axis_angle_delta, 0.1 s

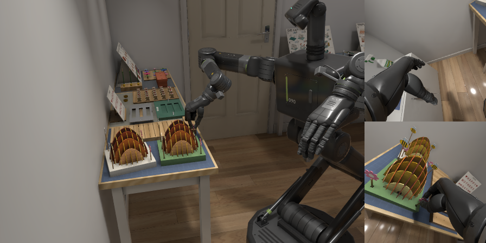R 428 -281 84, 10 -3 -99, 90 -42 11, 0, tips 15 39 124, 16 54 126, 7 43 72, -10 41 64, -21 39 58. L 384 301 230, 0 0 -100, -100 0 0, 96, tips 15 12 123, 21 -106 124, 4 -106 125, -13 -107 122, -28 -104 102. Base. Camera 1027 755 629, -43 -81 -40, -87 49 -5

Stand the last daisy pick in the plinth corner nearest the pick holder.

right thumb: 0.0 -0.3 0.0; index: 0.0 0.2 0.0; middle: 0.0 0.0 0.0; ring: 0.0 0.0 0.0; little: 0.0 0.0 0.0
left position: 0.0 0.0 0.0
base: 0.0 0.0 0.0
